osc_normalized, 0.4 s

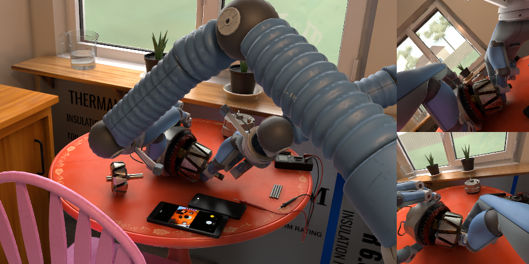R 795 255 28, 41 50 -77, 71 -70 -7, 0, tips 26 63 197, 30 85 200, 11 72 101, -18 69 90. L 864 344 92, 52 -37 -77, -46 64 -62, 128, tips 25 -2 197, 36 -161 199, 7 -152 200, -22 -148 193. Camera -304 768 671, 84 -37 -39, -38 -92 5

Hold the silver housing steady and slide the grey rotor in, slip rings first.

[0.003, 0.030, 0.050, -0.001, -0.004, -0.061, 1.00, 0.000, 0.000, 0.000, 0.000, 0.000, 0.000, 0.000, 0.000, 0.000, 0.000, 0.000, 0.000, 0.000, 0.000, 0.000, 0.000, 0.000, 0.000, -0.47, 0.000, 0.000, 0.000, 0.000, 0.000, 0.000, 0.000, 0.000, 0.000, 0.000, 0.000, 0.000]
